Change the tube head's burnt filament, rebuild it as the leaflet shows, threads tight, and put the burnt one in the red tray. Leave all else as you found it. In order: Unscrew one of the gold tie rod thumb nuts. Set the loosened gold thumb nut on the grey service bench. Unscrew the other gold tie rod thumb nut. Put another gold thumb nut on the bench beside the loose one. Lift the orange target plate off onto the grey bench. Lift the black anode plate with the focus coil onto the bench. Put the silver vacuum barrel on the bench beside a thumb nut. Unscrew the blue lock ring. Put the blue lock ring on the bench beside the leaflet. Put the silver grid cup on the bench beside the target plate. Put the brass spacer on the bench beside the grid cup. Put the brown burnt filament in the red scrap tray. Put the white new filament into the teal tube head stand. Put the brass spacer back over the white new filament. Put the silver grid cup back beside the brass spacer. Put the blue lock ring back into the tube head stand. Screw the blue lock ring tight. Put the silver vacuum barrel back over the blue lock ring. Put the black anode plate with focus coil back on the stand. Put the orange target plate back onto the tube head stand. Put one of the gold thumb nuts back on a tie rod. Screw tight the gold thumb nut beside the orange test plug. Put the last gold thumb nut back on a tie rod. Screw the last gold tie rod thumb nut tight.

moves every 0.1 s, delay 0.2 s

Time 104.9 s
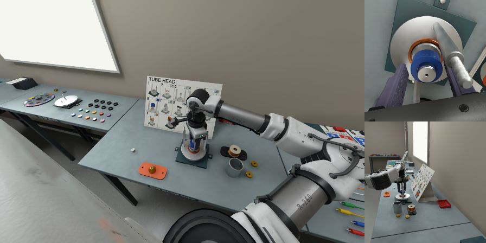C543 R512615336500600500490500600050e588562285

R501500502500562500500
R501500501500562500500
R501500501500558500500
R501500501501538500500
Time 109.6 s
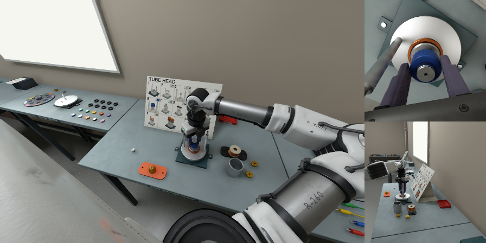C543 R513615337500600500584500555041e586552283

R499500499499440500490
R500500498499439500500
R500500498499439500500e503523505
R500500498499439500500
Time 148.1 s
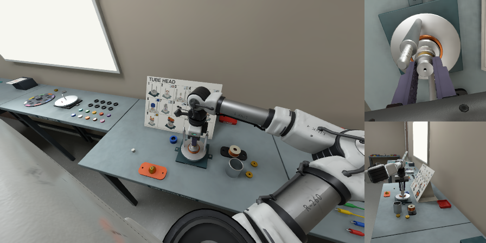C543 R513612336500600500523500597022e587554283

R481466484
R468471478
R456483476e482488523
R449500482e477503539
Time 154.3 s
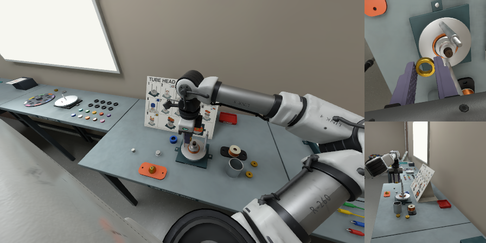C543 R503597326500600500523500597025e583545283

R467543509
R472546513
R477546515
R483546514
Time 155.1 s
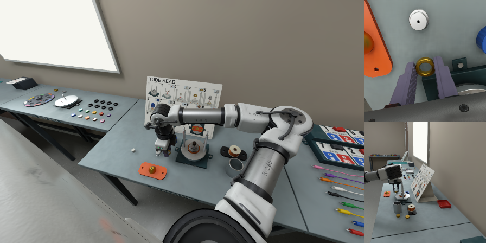C543 R481630330500600500523500597025e568561309

R500508500
R500503500
hold
hold
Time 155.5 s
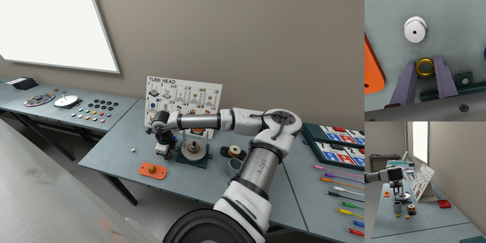C543 R480636331500600500523500597025e568563310

R500501500500500500513
hold
hold
hold
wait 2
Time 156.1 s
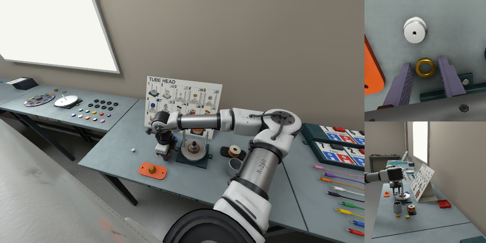C543 R480636331500600500523500597038e568563310

R500496500
R500486500
R503472498
R507460493
R514453488
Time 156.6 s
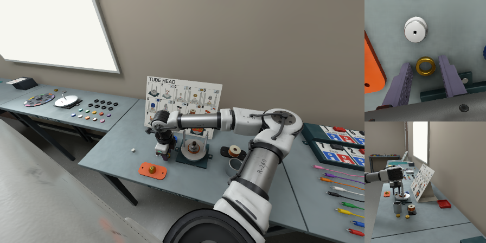C543 R480632331500600500523500597038e568560309

R522451484
R530453484
R537459487
R542468495e527499461
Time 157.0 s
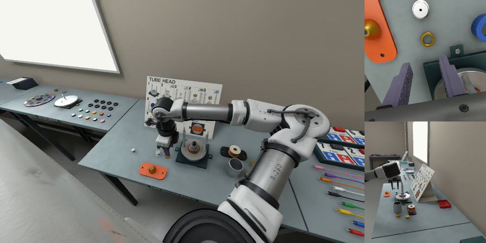C543 R486616327500600500523500597038e573553302

R544481507499501499500e523507468
R542497519
R536514528
R527525529
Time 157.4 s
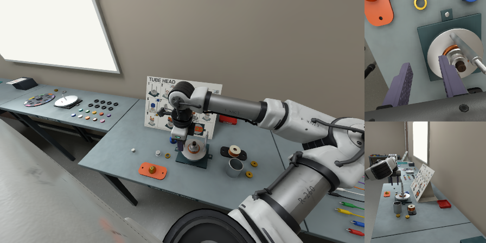C543 R501603325500600500523500597038e584552287

R515529520
R506526510
R500518503
R499510501
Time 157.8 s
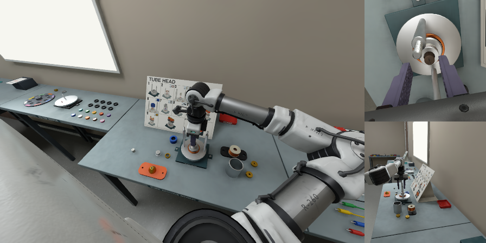C543 R513612336500600499523501597038e587559285

hold
hold
R500500500
hold
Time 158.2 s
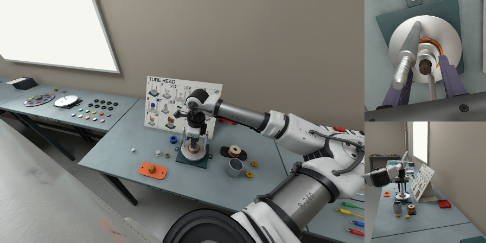C543 R513616336501600500523500597038e587560285

R500500500500500500462
hold
hold
hold
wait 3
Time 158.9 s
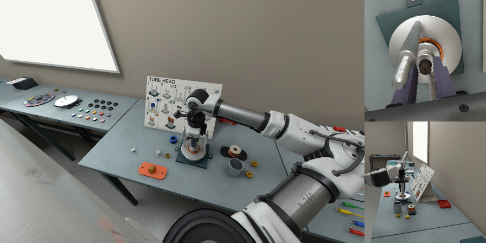C543 R513616336501600500523500597015e588560285

R500497500
R500492500
R500487500
R501486501
R506480505500501500500
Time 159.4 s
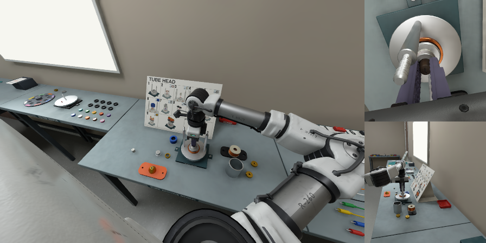C543 R513613336500600500523500597014e587559285

R512472512500502500500
R520467521500503500500
R527467528500503500500
R533470532500504500500
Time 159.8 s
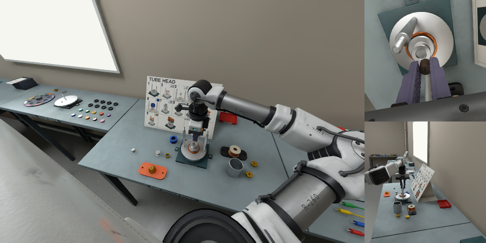C543 R516604339500600500525500597014e587555284

R535473535500504500500
R536478537500504500500
R538483539500503500500
R539489540500503499500
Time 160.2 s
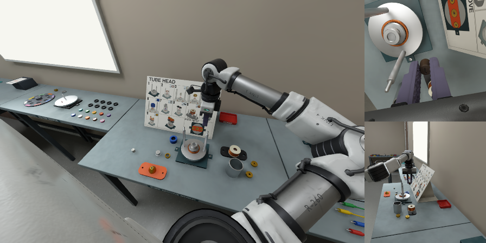C543 R528592353500600500530501595014e585552285

R540493540500504499500
R539498540501504499500
R539503540501504500500
R539510540501503499500
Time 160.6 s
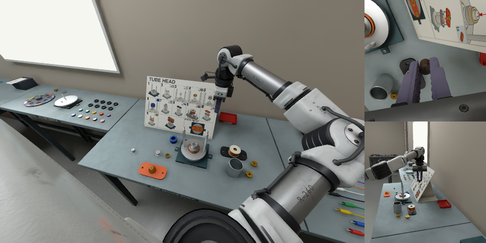C543 R541588367500600499534501594014e582551289

R539516540500504499500
R537523538500504499500
R535528536501504500500
R532535533501503499500
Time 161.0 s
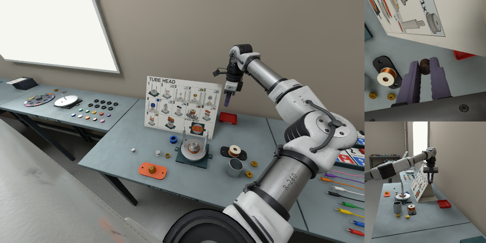C543 R557591383500600499539501592014e577554298

R528540530501503499500
R523545525501503499500
R518548520501504499500
R512543513
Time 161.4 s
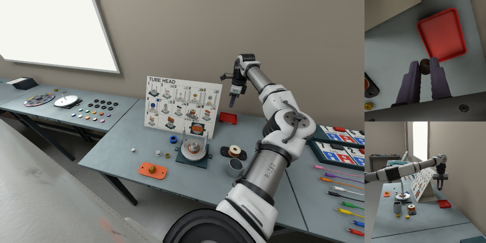C543 R569603397499600499543501590014e570561308

R506535507500502500500
R502522503
R501514501500501500500
R500507501
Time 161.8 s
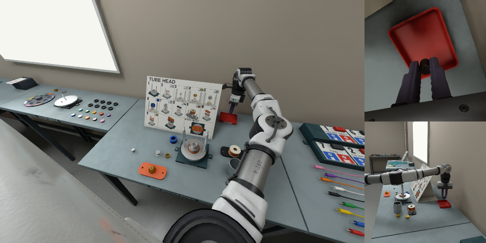C543 R575621403500600500547501588014e566570313

R500503500
hold
hold
R499508500
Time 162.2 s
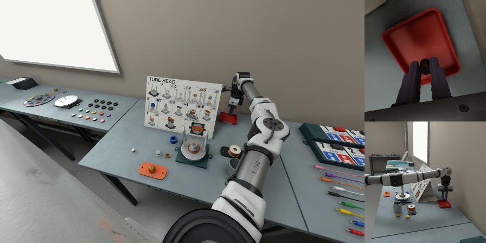C543 R575624403500600500547500588014e566571313

R498517501
R498521501
R499516501
R499511500
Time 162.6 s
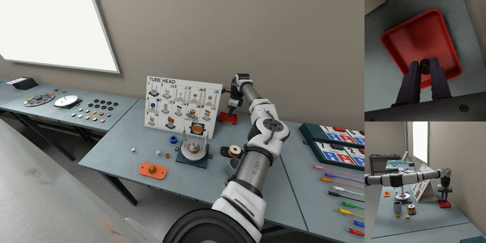C543 R574628403500600500547500588014e567574313

R500508500
hold
hold
R500502500500500500516
